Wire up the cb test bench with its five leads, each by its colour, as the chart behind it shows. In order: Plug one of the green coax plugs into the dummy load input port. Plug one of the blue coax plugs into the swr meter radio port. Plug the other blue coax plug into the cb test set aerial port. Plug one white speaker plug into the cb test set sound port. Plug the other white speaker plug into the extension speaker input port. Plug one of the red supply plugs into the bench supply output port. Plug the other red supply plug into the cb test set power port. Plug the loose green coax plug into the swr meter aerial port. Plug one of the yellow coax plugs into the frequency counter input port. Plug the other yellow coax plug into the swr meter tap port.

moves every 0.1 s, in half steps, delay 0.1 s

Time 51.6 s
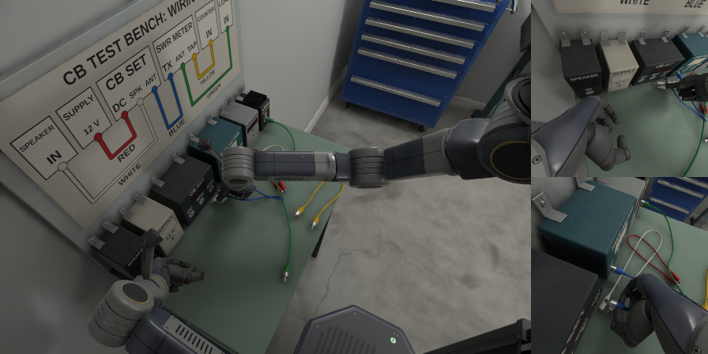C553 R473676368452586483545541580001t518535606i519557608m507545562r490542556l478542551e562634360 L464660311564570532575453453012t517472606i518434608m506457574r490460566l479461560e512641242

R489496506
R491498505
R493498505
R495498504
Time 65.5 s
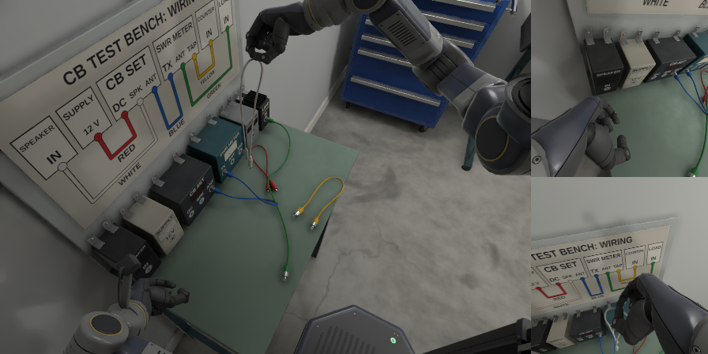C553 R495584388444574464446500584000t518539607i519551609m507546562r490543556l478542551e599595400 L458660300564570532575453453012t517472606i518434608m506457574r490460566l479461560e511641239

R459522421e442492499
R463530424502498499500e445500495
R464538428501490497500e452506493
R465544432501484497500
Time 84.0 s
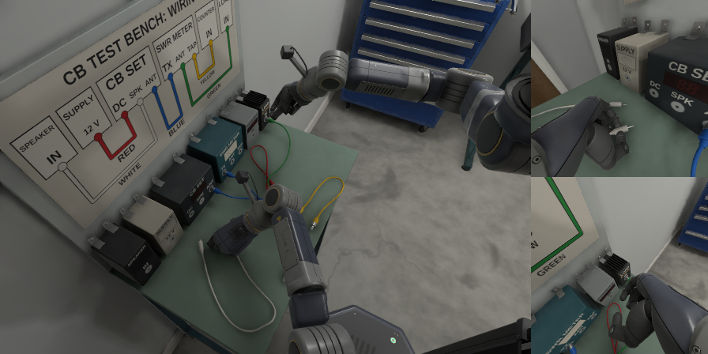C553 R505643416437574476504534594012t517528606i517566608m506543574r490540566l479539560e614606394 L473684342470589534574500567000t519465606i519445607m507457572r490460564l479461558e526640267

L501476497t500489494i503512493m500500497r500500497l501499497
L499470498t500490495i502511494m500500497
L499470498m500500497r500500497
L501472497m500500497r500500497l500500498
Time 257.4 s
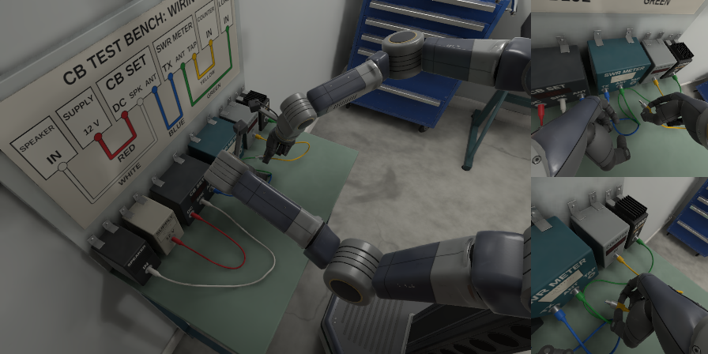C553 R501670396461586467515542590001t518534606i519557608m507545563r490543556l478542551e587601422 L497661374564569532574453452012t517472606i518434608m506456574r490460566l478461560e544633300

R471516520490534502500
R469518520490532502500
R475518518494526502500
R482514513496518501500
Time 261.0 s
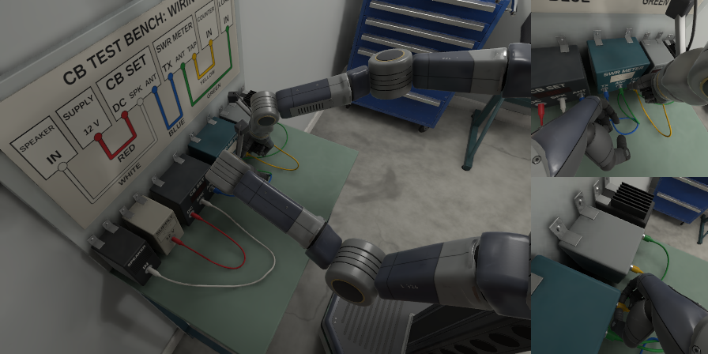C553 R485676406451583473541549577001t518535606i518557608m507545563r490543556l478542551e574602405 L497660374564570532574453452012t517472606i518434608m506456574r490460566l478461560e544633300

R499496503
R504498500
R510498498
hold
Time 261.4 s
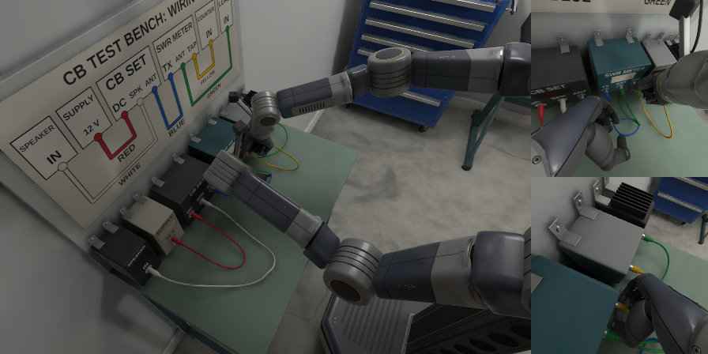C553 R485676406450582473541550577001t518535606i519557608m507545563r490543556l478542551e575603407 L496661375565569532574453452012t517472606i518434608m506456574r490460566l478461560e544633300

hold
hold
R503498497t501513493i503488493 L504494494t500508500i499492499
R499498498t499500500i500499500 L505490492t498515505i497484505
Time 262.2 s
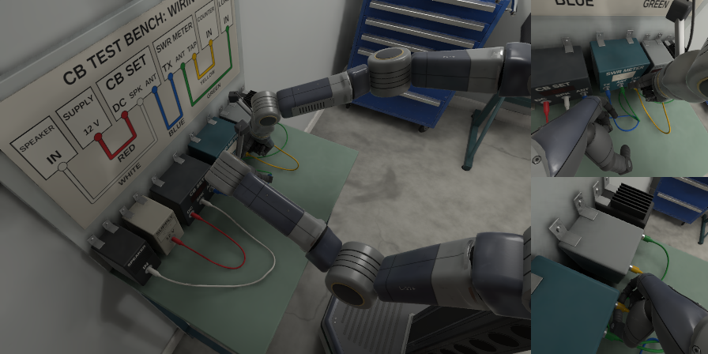C553 R485676406450582474541549577004t518532606i518559608m507545563r490543556l478542551e575603407 L498658372564569532574453453036t515488613i515417614m506456574r490460566l478461560e545634299

R510484503i499507499m500499506r500500504l500499503e502488512 L509476477
R518470508501500502500i499505500r500499504l500499503 L512472474t501500500
R526464505503500503500t498491500i499510500m500500506r500499503l501498504 L511472472
R530462495508498503500t497486505i497517507m500500506r500497504l501499505 L511472472
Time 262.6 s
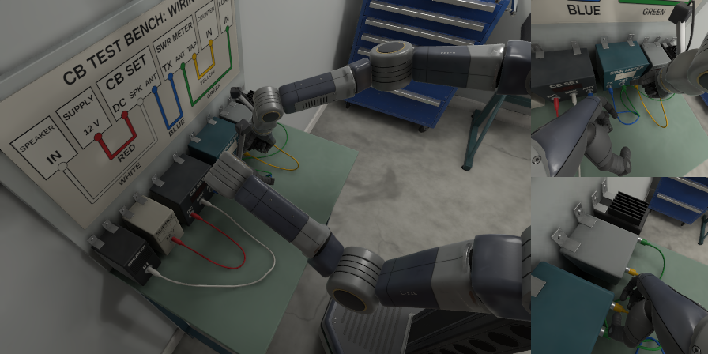C553 R487672407449582474540549577013t518527606i517566607m507544568r490542560l478541554e577601411 L499653367564570532574453453037t515489613i515417614m506456574r490460566l478461560e546635297

R538452481515496507500t497486507i498515507r500498504 L510472475
R548442469523496510500t498491505r500499505l500500504 L508474476
R558436461528496513500t499496503r500500502l500500502e519474533 L509478477
R565432456530494512500r500500502e516482524 L507480480
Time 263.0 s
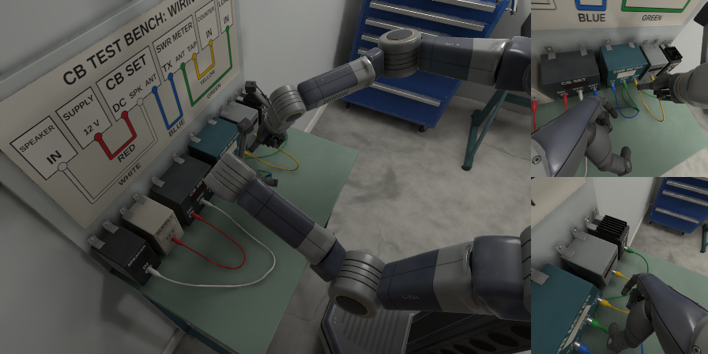C553 R496661402445582484536541584036t515512612i515582614m507544574r490540565l479539559e583598419 L501647361564569532574453453037t515489613i515417614m506456574r490460566l478461560e546636295

R565432456530494512500e517512511 L507482485
R557434459528494513500e511522502 L506486487
R544448468523496510500 L505490490
R530466478515498507500 L503492492
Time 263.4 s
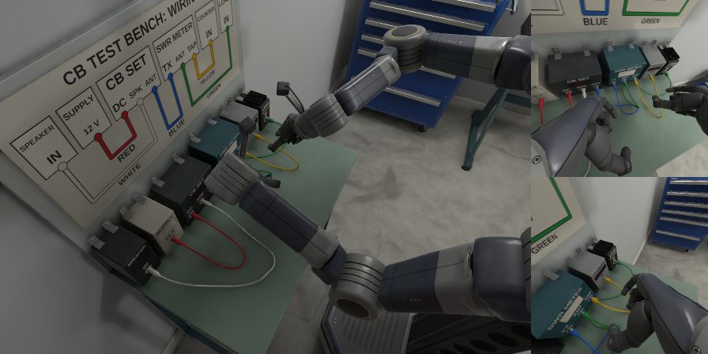C553 R508647395437578498528525593037t515511613i515583614m507544574r490540566l478539560e586598423 L502644358564569532574453452037t515489613i515417614m506456574r490460566l478461560e546636294

R517482487508498503500
hold
hold
hold
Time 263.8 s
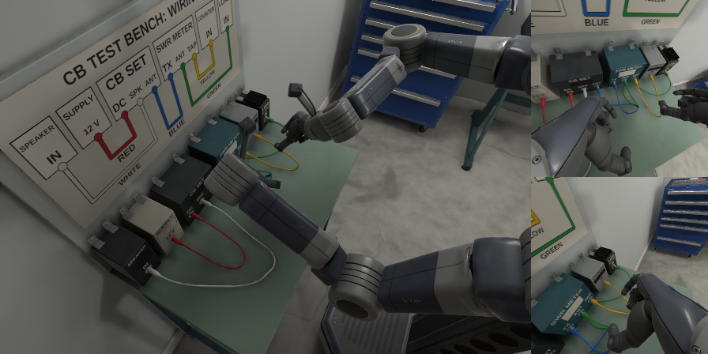C553 R511644393436576502527521594037t515511613i515583614m507544574r490540566l478539560e586597423 L502643358564569532574453452037t515489613i515417614m506456574r490460566l478461560e546636294

L504498499
hold
hold
hold
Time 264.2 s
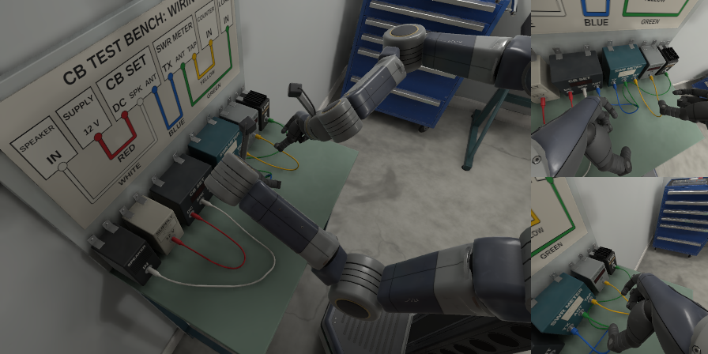C553 R511644393436576502527521594037t515511613i515583614m507544574r490540566l478539560e586597423 L502643357565569532574453452037t515489613i515417614m506456574r490460566l478461560e546636294

hold
hold
hold
hold
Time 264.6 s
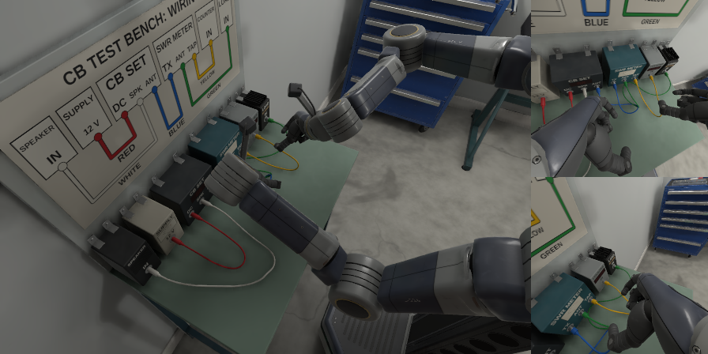C553 R511644393436577502527521594037t515511613i515583614m507544574r490540566l478539560e586598423 L502643357565569532574453452037t515489613i515417614m506456574r490460566l478461560e546636294

done
